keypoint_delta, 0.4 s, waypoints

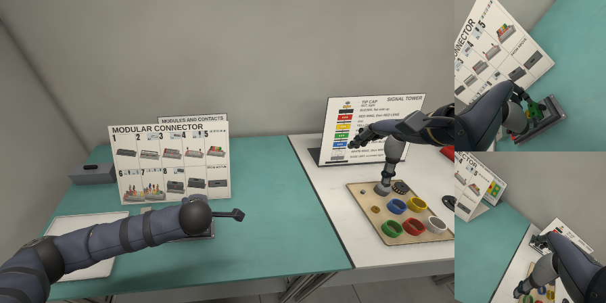R 326 317 310, 0 100 0, -10 0 99, 96, tips 15 -12 123, 21 106 124, 4 106 125, -13 107 122, -28 104 102. L -89 583 307, -14 99 -3, 9 -2 -100, 17, tips 13 -25 124, 15 -69 125, 7 -45 63, -10 -43 56, -22 -42 51. Base. Head -6 43. Camera 654, 0 68 73, 100 0 0

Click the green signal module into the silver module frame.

R500500500 L491500496515503522517502492t502476493i503523493m500500500r500500500l501501501 B500500500
